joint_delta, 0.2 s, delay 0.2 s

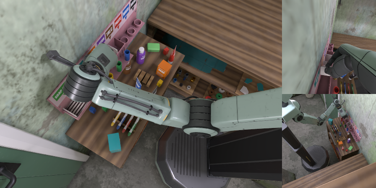R joints 2 29 88 -47 -108 110, 671 -185 1044, 39 -24 -89, -53 -85 0, 0, tips 20 46 148, 23 63 150, 8 54 76, -13 52 67. Torso joints 745. Camera 504 155 1654, -3 -37 -93, -99 -11 7

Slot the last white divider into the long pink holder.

R499510472496488537500t503510497i501490497m500500500r500500500
